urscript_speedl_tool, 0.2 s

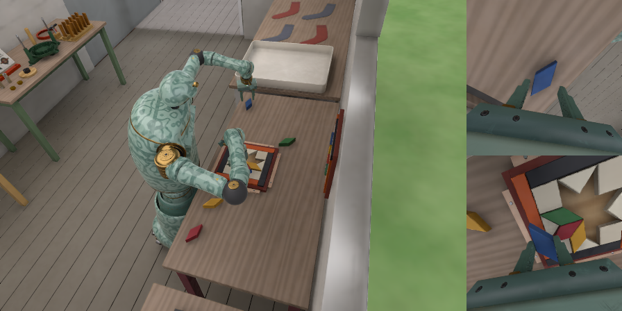R -73 1152 961, 4 100 -1, 39 -1 92, 37. L -20 1184 1538, -1 100 -1, -100 -1 -10, 56. Base. Camera 1242, -7 74 67, 100 9 0

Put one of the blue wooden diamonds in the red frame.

speedl(in_tool([0.147, 0.170, 0.005, -0.03, 0.01, -0.23]), a=5) # right
rq_move(183) # right
speedl(in_tool([-0.019, -0.003, -0.002, 0.04, 0.02, 0.06]), a=5) # left
rq_move(125) # left
set_base([0.000, 0.000, 0.00])
